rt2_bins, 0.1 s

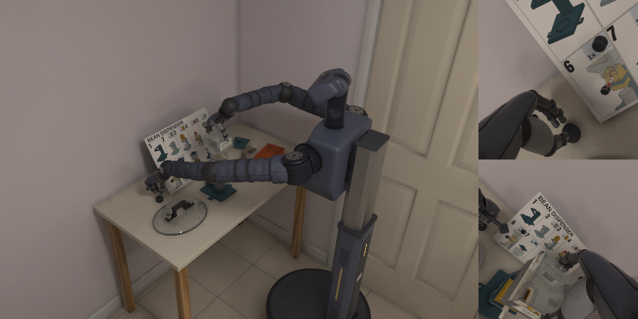R 569 89 336, -1 -22 -98, 100 -6 0, 85, tips 15 -4 124, 24 95 125, 6 96 126, -10 43 56, -22 42 51. L 755 321 54, 0 0 -100, -100 -2 0, 13, tips 15 -32 125, 24 -60 125, 6 -61 125, -10 -40 66, -21 -39 60. Base. Camera -615 1427 1441, 51 -64 -57, -78 -62 0

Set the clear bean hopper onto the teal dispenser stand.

0 128 128 127 128 128 128 70 128 128 128 128 128 128 128 128 128 128 128 128 128 128 128 128 128 128 128 128 128 212 128 131 128 128 124 128 128 125 128 128 128 128 128 128 128 128 128 128
